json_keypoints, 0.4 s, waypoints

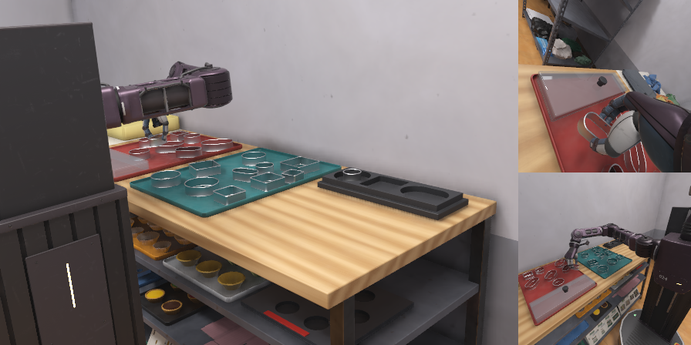R 314 -500 89, 0 0 -100, 90 43 0, 28, tips 13 18 104, 20 59 105, 6 58 105, -8 34 51, -18 34 46. Base. Camera -1025 314 428, 71 -64 -29, -68 -73 -5
{"arm": {"points": [313.8, -500.0, 209.3, 292.4, -510.1, 89.2, 336.1, -489.0, 89.4], "thumb": [12.9, 17.6, 104.3], "index": [20.0, 58.9, 105.3], "middle": [5.6, 58.5, 105.2], "ring": [-8.2, 33.7, 51.2], "little": [-17.7, 33.5, 45.9]}, "base": [0.0, 0.0, 0.000]}

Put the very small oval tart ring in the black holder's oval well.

{"arm": {"points": [266.9, -545.5, 218.8, 251.1, -547.3, 98.7, 284.3, -542.8, 98.9], "thumb": [13.2, 30.1, 101.5], "index": [18.8, 54.1, 103.5], "middle": [5.3, 50.9, 102.6], "ring": [-8.1, 34.7, 48.1], "little": [-17.8, 34.8, 42.9]}}
